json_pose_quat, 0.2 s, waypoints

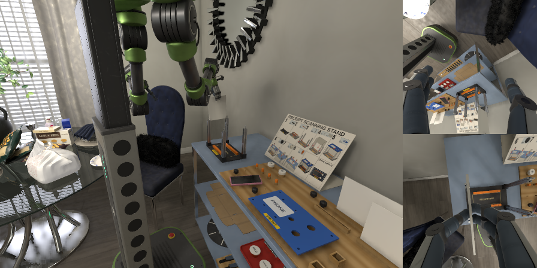R 594 201 351, 27 -13 -95, -28 -96 5, 0, tips 0 -7 145, 12 9 145, -12 8 146. L 241 562 323, 16 -29 -94, 88 48 0, 126, tips 0 75 145, 12 -74 147, -12 -74 147. Base. Camera -252 -845 582, 53 78 -34, 82 -57 -2
{"right": {"position": [0.594, 0.201, 0.351], "rotation": [0.047, 0.979, -0.137, 0.143], "gripper": 0.000, "thumb": [0.000, -0.007, 0.145], "index": [0.012, 0.009, 0.145], "middle": [-0.012, 0.008, 0.146]}, "left": {"position": [0.241, 0.562, 0.323], "rotation": [0.145, 0.501, 0.849, -0.086], "gripper": 0.126, "thumb": [0.000, 0.075, 0.145], "index": [0.012, -0.074, 0.147], "middle": [-0.012, -0.074, 0.147]}, "base": [0.000, 0.000, 0.000]}

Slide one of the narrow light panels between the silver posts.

{"right": {"position": [0.595, 0.201, 0.346], "rotation": [0.049, 0.980, -0.137, 0.138], "thumb": [0.000, 0.014, 0.133], "index": [0.012, -0.011, 0.135], "middle": [-0.012, -0.012, 0.135]}, "left": {"position": [0.242, 0.562, 0.323], "rotation": [0.145, 0.501, 0.849, -0.085]}}
